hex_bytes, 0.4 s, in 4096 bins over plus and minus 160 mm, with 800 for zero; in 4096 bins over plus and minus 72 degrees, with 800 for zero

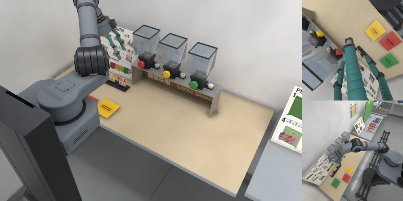R -186 841 1240, 36 93 -6, -58 17 -80, 92. Base. Camera 1164, 0 69 72, 100 1 0

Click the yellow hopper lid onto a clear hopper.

6FAC73B0A663857A05480800800800
